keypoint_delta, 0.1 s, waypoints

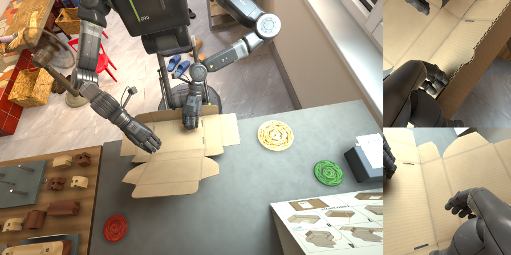R -293 701 340, -3 100 5, 80 5 -60, 74, tips 15 2 124, 21 91 126, 4 91 125, -12 92 122, -27 90 109. L -140 789 468, -3 100 -8, 37 9 92, 65, tips 15 -7 125, 21 -87 125, 3 -87 125, -13 -81 122, -28 -83 109. Base. Camera 802, -15 87 47, 98 17 0

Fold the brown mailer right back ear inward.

R475496480516496521480503497t500500500i500500500m500499500r500499500l499504499 L500507500500498502503503510t500499500i501502501m501501501r500500500l500499500 B500500500
